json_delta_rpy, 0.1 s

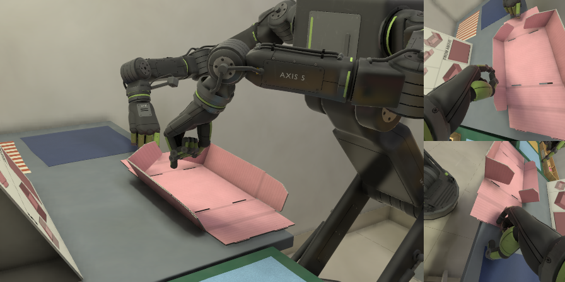R 443 -291 3, -3 -15 -99, 19 97 -15, 28, tips 16 17 107, 16 77 107, 6 44 75, -10 40 66, -21 39 59. L 534 103 110, -8 15 -99, -43 89 17, 0, tips 33 -78 94, 28 -110 121, 5 -40 64, -10 -37 58, -22 -38 55. Base. Camera 981 828 438, -53 -79 -31, -84 54 3

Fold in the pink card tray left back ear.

{"right": {"grip": 0.34}, "left": {"position": {"x": 7.5, "y": 17.7, "z": -0.1}, "rotation": {"roll": 0.0, "pitch": 0.1, "yaw": -0.9}}}
